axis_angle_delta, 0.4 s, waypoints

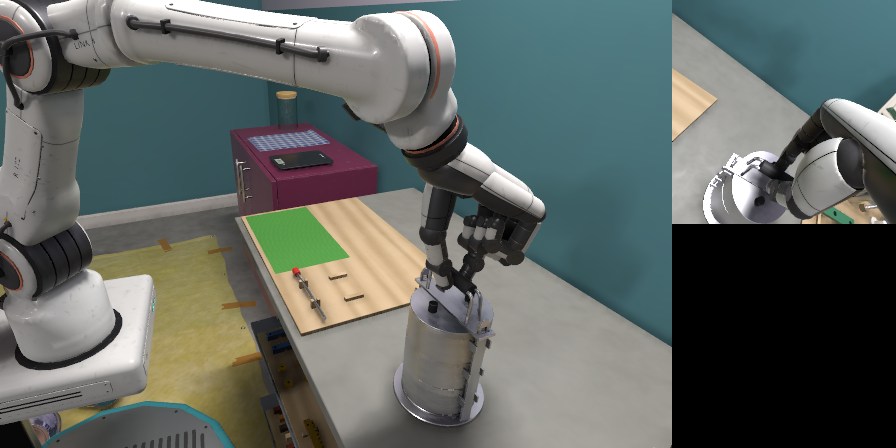R 638 -325 209, -2 -1 -100, 100 8 -3, 4, tips 22 46 176, 24 79 178, 9 64 89, -14 61 80, -31 59 72. Base. Camera 348 -704 508, 27 85 -45, 95 -30 0

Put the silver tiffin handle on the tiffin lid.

position: 0.0 0.0 -0.1; gripper: 0.6; thumb: 0.0 -0.1 0.0; index: 0.0 0.1 0.0; middle: 0.0 0.0 0.0; ring: 0.0 0.0 0.0; little: 0.1 0.0 0.0
